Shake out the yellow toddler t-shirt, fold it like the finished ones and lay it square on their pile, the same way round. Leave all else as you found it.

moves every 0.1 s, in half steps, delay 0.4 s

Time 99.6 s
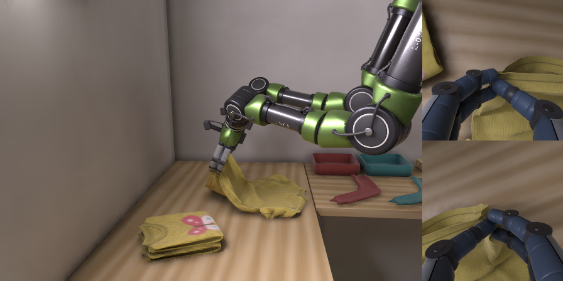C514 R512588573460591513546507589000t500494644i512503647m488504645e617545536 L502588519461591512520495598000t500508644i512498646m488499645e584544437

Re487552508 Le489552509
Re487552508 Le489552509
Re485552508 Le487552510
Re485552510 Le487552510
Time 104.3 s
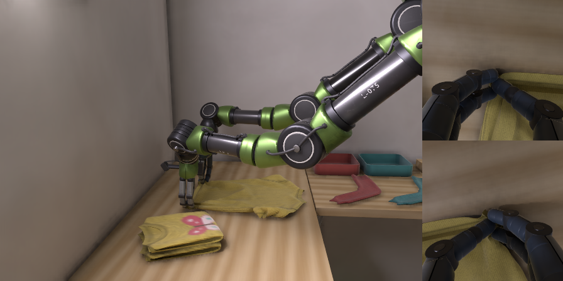C514 R490616574492600503531500595000t500495644i512503647m488504645e578551552 L479616520493600501518500598000t500508644i512498646m488499645e552555454

R503502504t500484500i500517499m500517501 L501504490t500514501i500484500m500480501
R503500506t500479502m500520502 L501502490t500519502i500478501
R505498507t500477503i500522501m500521503 L499500490t500521503i500478502m500477502
R505498507t500488502i500512501 L499498490t500515501i500488501m500488501
R505500507t500497501m500510501 L499498490t500510500i500496500
R505500507t500501500i500501500 L501498490t500506500m500499500
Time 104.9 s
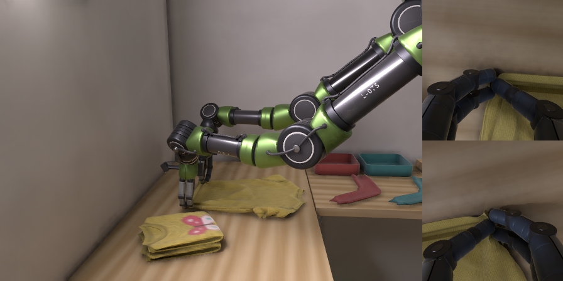C514 R490617575492600503531500595000t500493643i512507645m488508644e578551552 L479617520493600501518500598000t500509643i512494645m488494644e552555453

R505500507 L499498490
R505500507 L499500490t500500501
R505500507 L499500490t500498500
R505500507m500502501 L501500490t500496500
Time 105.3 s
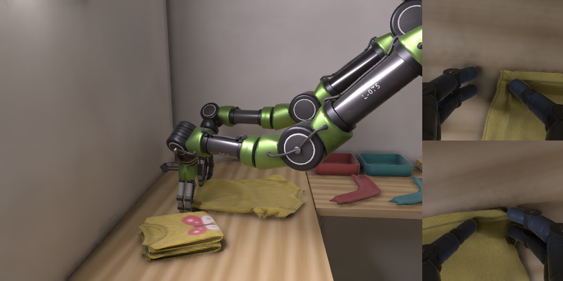C514 R490617576492600503531500595036t500473646i512525646m488526646e578550553 L479617518493600501518500598040t500531645i512474647m488474646e552556453

L501500490t500495500
Rm500501501 Lt500495500
Lt500495500
hold
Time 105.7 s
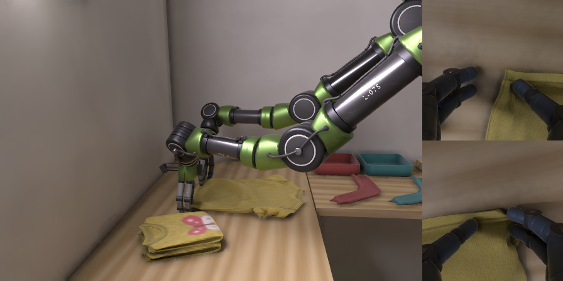C514 R491617577492600503531499595035t500474646i512525646m488527646e578550553 L479617517493600502518500598041t500532646i512475647m488474646e553556452

Rm500502501 Lt500496500
hold
hold
hold
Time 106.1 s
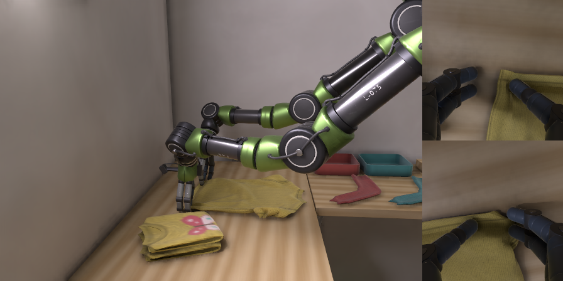C514 R491617578492600503531499595035t500474646i512525646m488526646e578550554 L479617516493600502518500598037t500528646i512475647m488474646e553557451

R502498500t500499500i500501500m500504502 L502498498
R502494498t500491500i500509500m500513501 L502494498500500502500t500508499i500491500m500492500
R504488499499500504500t500482500i500518500m500524500 L502488498t500520499i500483500m500483500
R504478499501500506500t500476500i500525500m500536498 L502476498501500506500t500531498i500476500m500476500
R504466499501500508500t500473500i500528500m500543495 L502466498501500508500t500536498i500473500m500472500
R502458498503500508500t500477500i500523500m500524498 L502458498503500510500t500524500i500476500m500476500
R502452498503500510500m500507500 L502452498503500510500t500511500
